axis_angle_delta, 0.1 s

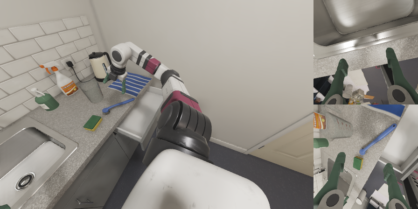R 493 -421 1128, 44 5 -90, -89 -8 -44, 100. L 562 212 978, 0 0 -100, 0 -100 0, 100. Camera 82 -74 1492, 27 -63 -73, -92 -40 0

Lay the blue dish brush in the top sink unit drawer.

right position: 2.3 -0.9 -5.0; rotation: 0.34 0.21 -0.92 18.0
left position: 0.0 0.0 0.0; rotation: -0.61 0.76 -0.23 0.1
